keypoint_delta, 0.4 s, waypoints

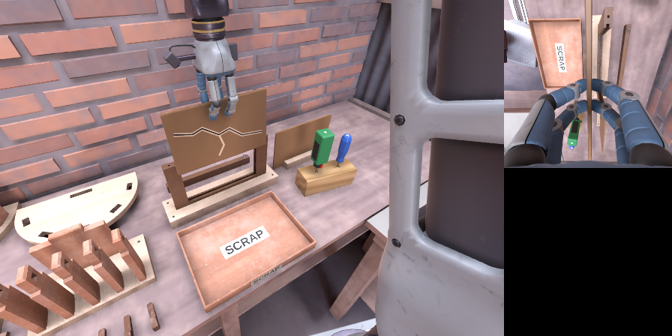R -75 247 477, 2 100 -2, -51 2 86, 0, tips 19 -6 146, 18 9 146, -18 9 146, -18 -7 145. Base. Head -12 41. Camera 581, 0 66 75, 100 0 0

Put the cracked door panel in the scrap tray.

R542584401518494468518500468t500525484i500463475m500464476r500534476 E501500
